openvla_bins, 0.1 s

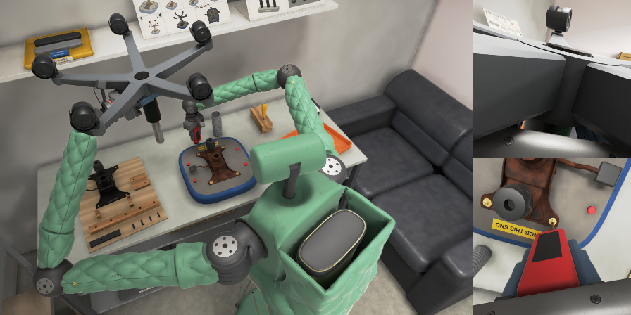R -224 -123 1808, 3 67 74, -61 59 -52, 42. L -266 -215 1037, 77 -53 36, 64 56 -53, 49. Base. Camera 2251, -3 -67 -74

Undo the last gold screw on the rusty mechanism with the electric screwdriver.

129 129 129 128 128 128 74 128 128 128 128 128 128 92 128 128 128
